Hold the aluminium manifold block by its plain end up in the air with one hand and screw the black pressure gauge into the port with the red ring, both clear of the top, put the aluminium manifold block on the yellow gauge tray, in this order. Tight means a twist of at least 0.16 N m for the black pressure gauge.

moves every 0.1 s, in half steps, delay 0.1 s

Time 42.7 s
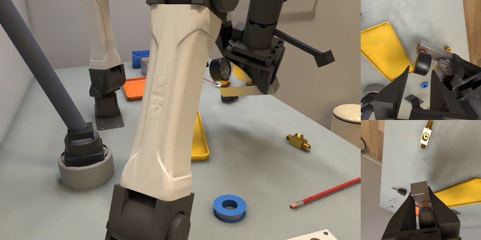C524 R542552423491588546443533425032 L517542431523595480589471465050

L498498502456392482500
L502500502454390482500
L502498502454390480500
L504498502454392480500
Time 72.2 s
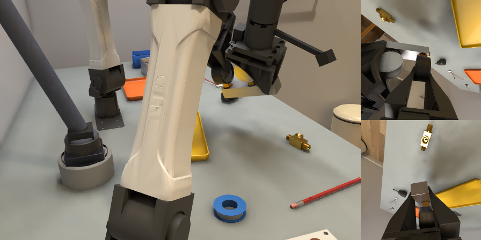C524 R543552422493589545442533425032 L522548434557573537428524565027

L498500498539592511500
L498500496545608512500
L496500498547612514500
L496502498547612514500
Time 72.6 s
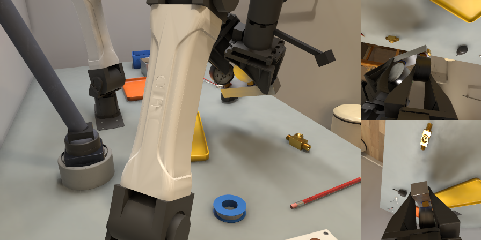C524 R543552422492589545442533425032 L522547434569570516479499598027

L496504498549614514500
L496508496554618515500
L498508496554618517500
L498506498554614517500
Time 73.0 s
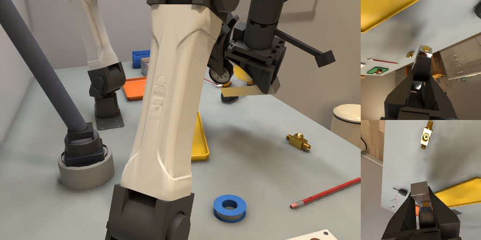C524 R543552423491588546442533426032 L522547433564576487551471581027

L498504500554614517500
L500506502550610516500
L500508500552614516500
L502508500545598514500
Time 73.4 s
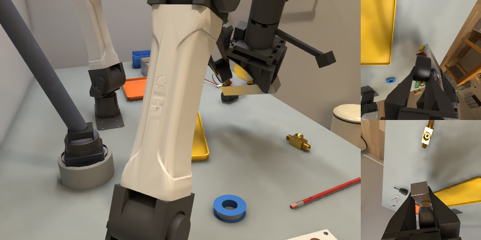C524 R543552423491588547442534426032 L521548432540588474592462513027

L504506502535576511500
L506506499525554508500
L508506497516536505500
L508506499510520501500
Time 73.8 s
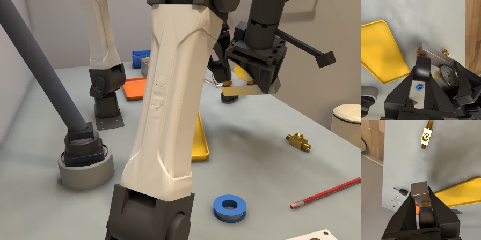C524 R543552423491588547441533426032 L520548433523595478589470466027

hold
hold
L506506497502504498500
L504504500497496494526
L504504500497494494500
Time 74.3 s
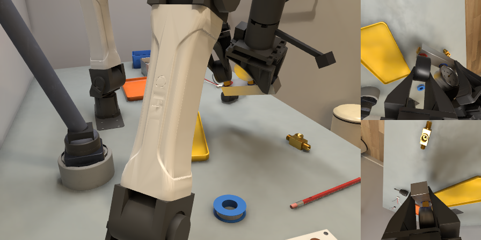C524 R543552423491588547440533427032 L520548433523595479589471464026

hold
hold
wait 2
L500480498
L494460501500498496500
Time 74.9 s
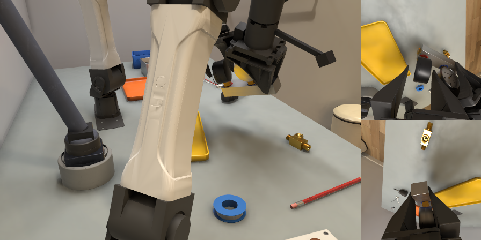C524 R543552423492588546441533426032 L520549433524595478589470467052

L488436519496494496500
R494466523 L486426543492488497500
R490464523516502499500 L488444569492482497500
R484462523518510500500 L494472589492480499500
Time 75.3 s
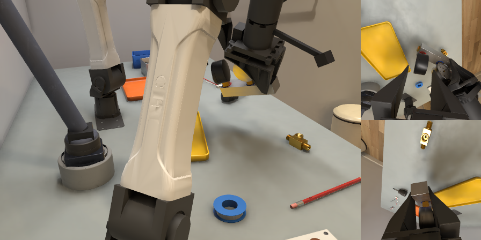C524 R542552423491589546442533426032 L518541436525594478591469471052

R462466523518520504500 L501496598492478497500
R438468522519528510500 L503508600490478495500
R416470521521534514500 L500516592492480495500
R408474522524540518500 L499516580493484495500
